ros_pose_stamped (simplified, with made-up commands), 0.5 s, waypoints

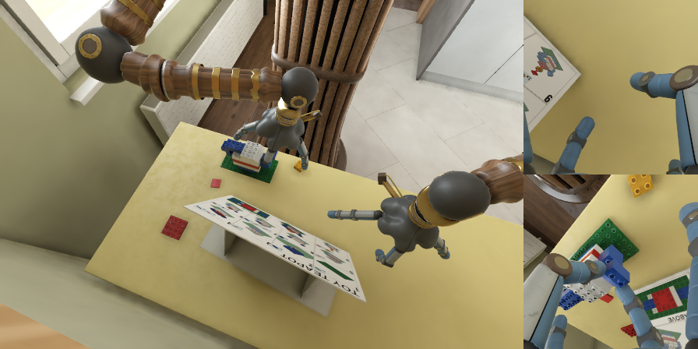R 381 -28 831, 0 -19 -98, 100 -1 0, 24, tips 0 -22 177, 115 0 177, -1 23 178, -116 0 177. L 524 341 827, 0 0 -100, -100 1 0, 75, tips 0 47 179, 145 0 159, 0 -48 178, -146 0 158. Base. Camera 785 94 1493, -43 -16 -89, -35 94 0
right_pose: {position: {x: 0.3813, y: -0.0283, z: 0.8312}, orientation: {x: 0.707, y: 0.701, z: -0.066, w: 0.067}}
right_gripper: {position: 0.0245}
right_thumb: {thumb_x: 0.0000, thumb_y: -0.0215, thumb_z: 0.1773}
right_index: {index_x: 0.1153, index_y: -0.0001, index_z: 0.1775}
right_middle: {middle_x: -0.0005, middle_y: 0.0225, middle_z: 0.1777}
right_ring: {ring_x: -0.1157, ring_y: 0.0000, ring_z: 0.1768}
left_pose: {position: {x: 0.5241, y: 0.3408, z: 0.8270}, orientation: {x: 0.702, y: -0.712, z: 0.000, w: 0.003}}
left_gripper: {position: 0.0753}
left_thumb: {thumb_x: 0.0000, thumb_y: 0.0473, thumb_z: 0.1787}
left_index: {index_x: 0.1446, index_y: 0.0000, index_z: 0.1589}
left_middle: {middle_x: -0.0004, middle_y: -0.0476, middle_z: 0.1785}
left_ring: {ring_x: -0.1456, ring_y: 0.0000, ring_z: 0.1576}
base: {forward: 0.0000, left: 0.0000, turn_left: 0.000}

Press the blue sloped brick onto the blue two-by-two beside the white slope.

right_pose: {position: {x: 0.3826, y: -0.0296, z: 0.8151}, orientation: {x: 0.704, y: 0.705, z: -0.061, w: 0.060}}
right_gripper: {position: 0.0095}
right_thumb: {thumb_x: 0.0000, thumb_y: 0.0052, thumb_z: 0.1599}
right_index: {index_x: 0.1152, index_y: -0.0001, index_z: 0.1775}
right_middle: {middle_x: 0.0005, middle_y: -0.0167, middle_z: 0.1496}
right_ring: {ring_x: -0.1154, ring_y: 0.0000, ring_z: 0.1769}
left_pose: {position: {x: 0.5241, y: 0.3408, z: 0.8268}, orientation: {x: 0.702, y: -0.712, z: 0.000, w: 0.003}}
left_gripper: {position: 0.0758}
left_thumb: {thumb_x: 0.0000, thumb_y: 0.0477, thumb_z: 0.1778}
left_index: {index_x: 0.1463, index_y: 0.0000, index_z: 0.1573}
left_middle: {middle_x: -0.0004, middle_y: -0.0477, middle_z: 0.1784}
left_ring: {ring_x: -0.1455, ring_y: 0.0000, ring_z: 0.1578}
base: {forward: -0.0001, left: -0.0001, turn_left: 0.000}
